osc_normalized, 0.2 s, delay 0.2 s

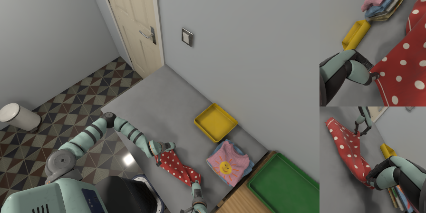R 462 -176 58, 10 10 -99, 69 71 14, 0, tips 11 37 103, 18 43 104, 4 44 104. L 496 59 22, 2 0 -100, -98 21 -2, 0, tips 12 -35 103, 14 -47 105, 3 -45 104. Base. Camera 394 -127 983, 22 43 -88, 78 -61 -11

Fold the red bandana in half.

[0.002, 0.036, 0.085, -0.019, 0.009, -0.075, 1.00, 0.000, 0.000, 0.000, 0.000, 0.000, 0.000, 0.000, 0.000, 0.000, 0.002, 0.015, 0.086, 0.000, 0.001, -0.014, 1.00, 0.000, 0.000, 0.000, 0.000, 0.000, 0.000, 0.000, 0.000, 0.000, 0.000, 0.000, 0.000]
